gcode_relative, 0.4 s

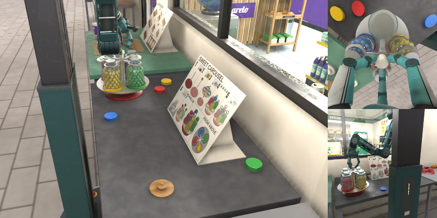R 135 363 230, 0 0 -100, -94 -34 0, 29, tips 0 -24 151, 19 11 152, -20 11 152. Base. Camera 66 -1091 706, 17 86 -49, 98 -19 1

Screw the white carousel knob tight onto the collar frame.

G91 G1 X0.2 Y-0.3 Z0.3 A-0.4 B0.3 C31.7 S50.1
M100 (thumb) 0.0 -13.7 1.6
M100 (index) 13.9 8.7 0.9
M100 (middle) -13.8 8.6 0.9
